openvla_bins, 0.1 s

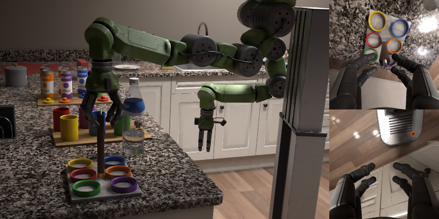R 184 171 1919, -4 96 27, -16 26 -95, 40, tips 18 -28 147, 18 28 146, -18 28 146, -18 -28 146. L -182 33 1226, -3 96 26, 86 -11 49, 33, tips 18 24 146, 18 -25 146, -18 -24 146, -18 24 146. Base. Camera 1471, 3 -96 -26

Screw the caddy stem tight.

128 128 128 128 128 128 81 128 128 128 128 128 128 128 128 128 128 128 128 130 127 130 129 87 117 68 128 128 128 128 128 128 128 128 128 128 128 128 128 128 128
